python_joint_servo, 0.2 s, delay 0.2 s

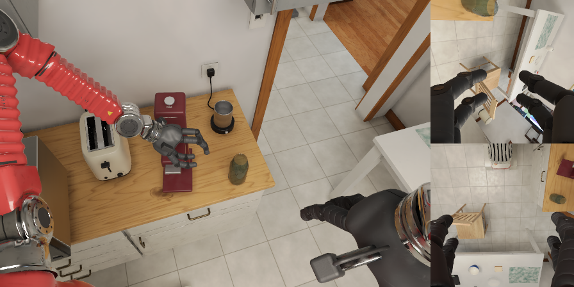R joints 129 1 -88 51 121 -115 -32, 471 14 1619, 0 0 -100, 0 100 0, 126, tips 18 -74 147, 18 74 147, -18 74 147, -18 -74 147. L joints 7 116 -51 128 -58 -8 -9, 397 444 1214, 71 -25 -66, 70 14 70, 42, tips 18 29 146, 18 -29 147, -18 -29 147, -18 29 147. Torso joints 710. Camera 290 5 1986, 18 50 -84, 95 -30 3
right.servo_j([2.251, 0.014, -1.531, 0.888, 2.107, -2.011, -0.558])
right.gripper.move(0.126)
right.move_thumb(0.018, -0.074, 0.147)
right.move_index(0.018, 0.074, 0.147)
right.move_middle(-0.018, 0.074, 0.147)
right.move_ring(-0.018, -0.074, 0.147)
left.servo_j([0.128, 2.029, -0.883, 2.242, -1.012, -0.147, -0.160])
left.gripper.move(0.042)
left.move_thumb(0.018, 0.029, 0.146)
left.move_index(0.018, -0.029, 0.147)
left.move_middle(-0.018, -0.029, 0.147)
left.move_ring(-0.018, 0.029, 0.147)
torso.move(0.710)

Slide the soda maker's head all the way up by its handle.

right.servo_j([2.249, 0.016, -1.531, 0.892, 2.107, -2.010, -0.556])
left.servo_j([-0.197, 1.950, -0.811, 2.346, -0.672, -0.667, -0.394])
left.move_thumb(0.018, 0.029, 0.147)
torso.move(0.711)
